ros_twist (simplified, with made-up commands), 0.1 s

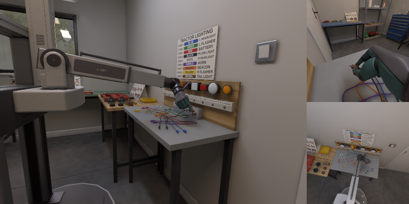R 760 -35 881, 48 -39 -79, -57 -82 6, 0, tips 16 39 121, 16 61 122, 7 32 73, -8 28 65, -17 30 56. Base. Camera 334 -853 1074, 23 96 -17, 97 -23 2

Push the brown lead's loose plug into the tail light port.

twist: {linear: {x: 0.032, y: 0.073, z: 0.046}, angular: {x: 0.06, y: 0.00, z: 0.68}}
gripper: {position: 0.001}
thumb: {thumb_x: 0.012, thumb_y: 0.030, thumb_z: -0.020}
index: {index_x: 0.011, index_y: -0.031, index_z: -0.020}
middle: {middle_x: 0.000, middle_y: 0.000, middle_z: 0.000}
ring: {ring_x: 0.000, ring_y: 0.000, ring_z: 0.000}
little: {little_x: 0.000, little_y: 0.000, little_z: 0.000}
cmd_vel: {linear: {x: 0.000, y: 0.000}, angular: {z: 0.00}}
